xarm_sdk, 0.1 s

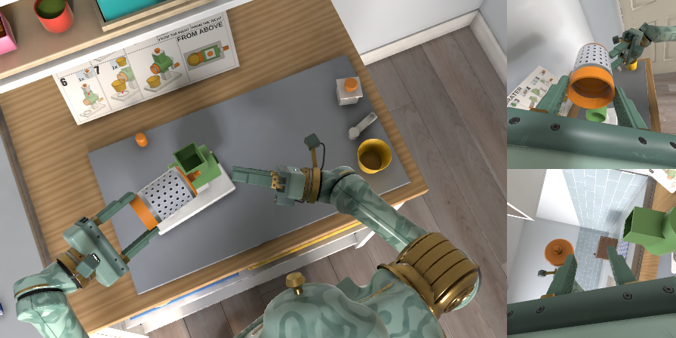R 394 -128 1143, 70 71 10, 35 -22 -91, 47. L 419 65 1222, 13 -97 -21, -82 1 -57, 65. Base. Camera 109 57 2292, 23 -18 -96, -61 -79 0
right.set_servo_cartesian([393.9, -127.8, 1143.0, -83.9, -23.4, -47.2])
right.set_gripper_position(360)
left.set_servo_cartesian([419.0, 65.4, 1222.0, -110.3, -52.5, -155.9])
left.set_gripper_position(502)
base.move(0.0, 0.0, 0.0)

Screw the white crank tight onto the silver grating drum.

right.set_servo_cartesian([394.6, -161.6, 1120.1, -94.4, -19.7, -46.7])
right.set_gripper_position(356)
left.set_servo_cartesian([418.8, 65.4, 1222.1, -110.1, -52.6, -156.1])
left.set_gripper_position(427)
base.move(-0.1, -0.1, 0.0)
